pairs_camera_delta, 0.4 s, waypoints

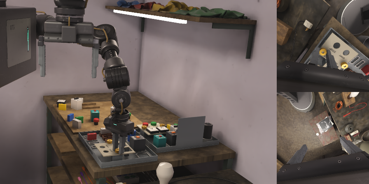R -169 -49 866, -6 97 25, 98 2 18, 110. L -77 222 1385, -6 97 25, -73 -21 64, 23. Camera 628, 7 -97 -25

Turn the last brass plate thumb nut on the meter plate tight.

R: position x=+0 y=+0 z=+0 rotation rx=+0.0 ry=+0.1 rz=+0.0 | L: position x=-1 y=+0 z=-1 rotation rx=+1.7 ry=-23.1 rz=-6.0 grip=-4
